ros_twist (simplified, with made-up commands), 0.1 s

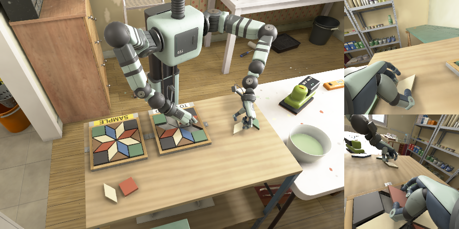R 433 -196 53, -17 51 -84, 95 32 0, 21, tips 13 15 91, 14 61 92, 5 37 57, -8 35 50. L 572 -17 29, -4 -62 -79, -100 6 0, 27, tips 13 -12 91, 13 -67 91, 5 -37 62, -8 -34 55. Base. Camera 1001 -658 874, -57 37 -73, 55 83 -1

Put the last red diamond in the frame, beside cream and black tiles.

right_twist: {linear: {x: -0.048, y: 0.024, z: -0.036}, angular: {x: -0.06, y: -0.01, z: 0.42}}
right_gripper: {position: 0.006}
right_thumb: {thumb_x: 0.000, thumb_y: 0.000, thumb_z: 0.000}
right_index: {index_x: 0.000, index_y: 0.000, index_z: 0.000}
right_middle: {middle_x: 0.000, middle_y: 0.000, middle_z: 0.000}
right_ring: {ring_x: 0.000, ring_y: 0.000, ring_z: 0.000}
left_twist: {linear: {x: 0.000, y: 0.000, z: 0.000}, angular: {x: 0.00, y: 0.00, z: 0.00}}
left_gripper: {position: 0.028}
left_thumb: {thumb_x: 0.000, thumb_y: 0.000, thumb_z: 0.000}
left_index: {index_x: 0.000, index_y: 0.000, index_z: 0.000}
left_middle: {middle_x: 0.000, middle_y: 0.000, middle_z: 0.000}
left_ring: {ring_x: 0.000, ring_y: 0.000, ring_z: 0.000}
cmd_vel: {linear: {x: 0.000, y: 0.000}, angular: {z: 0.00}}
